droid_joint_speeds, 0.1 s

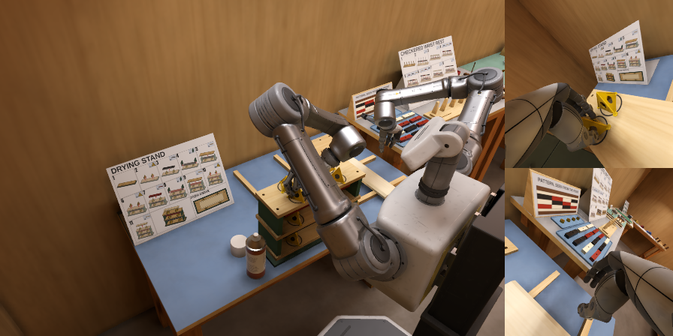R joints 108 102 -121 118 -111 90 -53, 421 -537 152, 0 0 -100, -2 -100 0, 40, tips 14 22 134, 26 79 136, 6 78 136, -11 44 71. L joints 129 28 -101 115 -78 99 -32, 420 44 261, 4 20 -98, -65 -74 -18, 22, tips 15 -31 134, 26 -69 135, 7 -69 135, -11 -45 64. Torso joints 592. Base. Camera -141 785 1085, 57 -54 -62, -69 -72 -1

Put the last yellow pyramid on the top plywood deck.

[-0.17, -0.30, -0.01, -0.01, 0.11, -0.04, 0.45, 0.56, -0.006, -0.030, 0.000, -0.005, 0.030, 0.000, 0.000, 0.030, 0.000, 0.000, 0.000, 0.000, 0.00, 0.01, 0.00, -0.01, 0.00, 0.01, -0.02, 0.82, 0.000, 0.015, 0.005, 0.010, -0.007, 0.005, 0.000, 0.000, 0.000, 0.000, 0.000, 0.000, 0.000, 0.000, 0.000, 0.00]
